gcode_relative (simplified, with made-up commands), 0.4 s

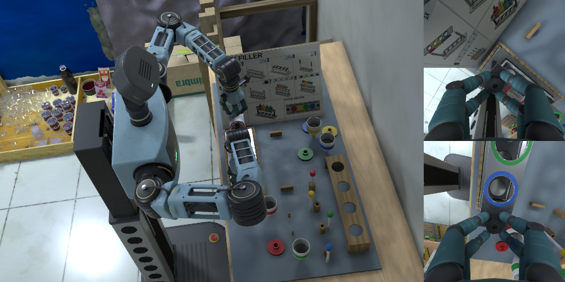R 326 -41 161, 0 0 -100, 98 19 0, 15, tips 18 -16 131, 19 16 131, -19 16 131, -19 -15 131. L 326 269 160, 0 -1 -100, 61 -79 1, 13, tips 19 17 131, 19 -12 130, -19 -16 131, -19 9 129. Base. Camera 334 -988 1601, -6 62 -79, 99 -8 -14

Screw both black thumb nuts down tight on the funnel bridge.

T1 G91 G1 X0.1 Y0.0 Z0.5 A0.2 B0.1 C44.3 S16.0
T2 G91 G1 X0.5 Y0.2 Z0.0 A0.2 B0.5 C45.2 S16.8
T2 M100 (thumb) 1.0 -1.6 0.1
T2 M100 (index) 0.0 2.2 -1.1
T2 M100 (middle) 0.0 1.5 -0.1
T2 M100 (ring) 0.0 -3.6 -1.1
